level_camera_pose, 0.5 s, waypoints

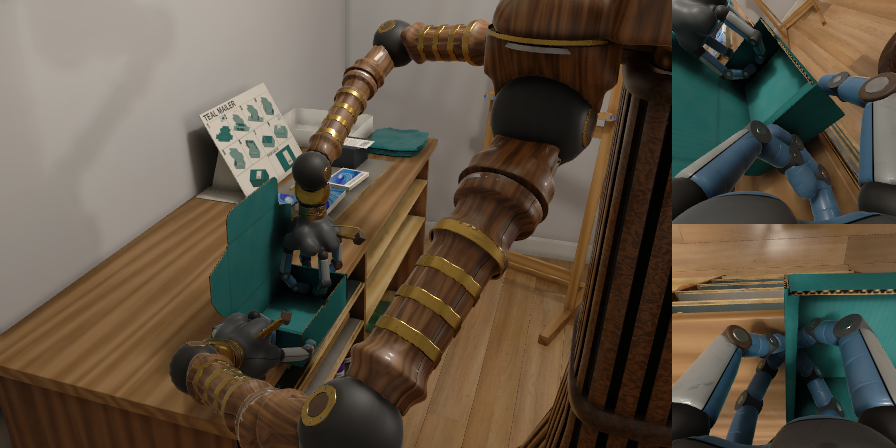R -53 778 1291, 0 100 0, -92 0 -39, 13, tips 0 -9 174, 23 2 169, 3 23 169, -8 1 174. L -119 758 1065, 36 40 84, 92 -1 -39, 154, tips 0 67 181, -28 0 107, 0 -107 176, 15 0 138. Base. Camera 803, 0 43 90, 100 0 0
R487694573500600500408500461013t500500500i500500500m500500500r500500500 L470689516536540584592499461154t500500500i500500500m500500500r500500500 B500500500

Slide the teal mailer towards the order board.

R487694572500600500408500461018t500497500i502499500m500503501r497500500 L471690517536541584592499461140t500488498i502500507m501517504r507500487
